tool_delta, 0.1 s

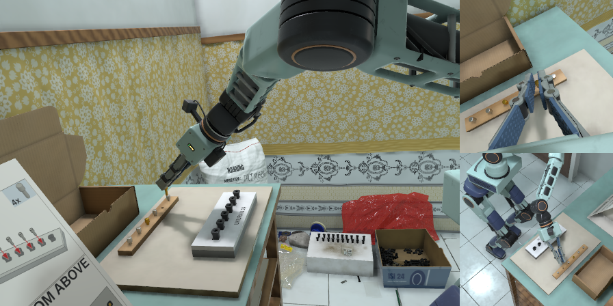R -177 302 821, -67 65 36, 48 1 88, 9. Base. Camera 396, -3 29 95, 99 11 0

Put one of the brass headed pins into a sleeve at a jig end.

R484518461500500500491 B500500500
